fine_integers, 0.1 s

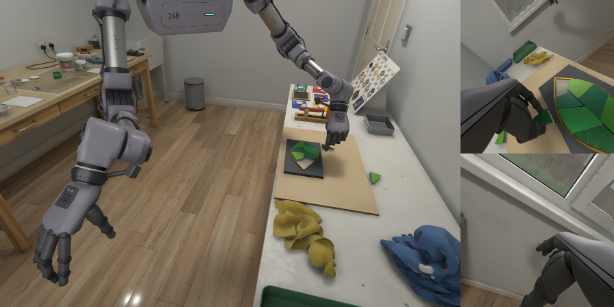R 575 -423 173, 14 -2 -99, 61 -79 10, 96, tips 15 -12 123, 26 105 124, 5 106 125, -16 106 122, -40 102 103. L 366 430 73, 3 -1 -100, -75 66 -3, 6, tips 14 -32 124, 22 -62 125, 5 -45 64, -12 -42 57, -28 -39 52. Base. Camera 988 -334 620, -74 39 -55, 46 89 2
57513,-42300,17305,29071,10060,1897,9600,1501,-1205,12306,2592,10542,12444,500,10633,12532,-1610,10618,12174,-3972,10202,10319,36640,43005,7306,-12901,28446,-360,600,1448,-3238,12399,2180,-6223,12548,500,-4453,6400,-1169,-4215,5667,-2754,-3932,5223,0,0,0

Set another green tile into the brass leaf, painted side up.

57511,-42322,17279,29080,10075,1904,9600,1499,-1201,12307,2591,10539,12445,500,10631,12533,-1610,10615,12175,-3972,10200,10320,36761,39721,7307,-8577,30111,-580,0,1612,-3951,12201,2080,-5521,12345,500,-4458,6397,-1158,-4219,5659,-2714,-3864,5290,14,6,-5
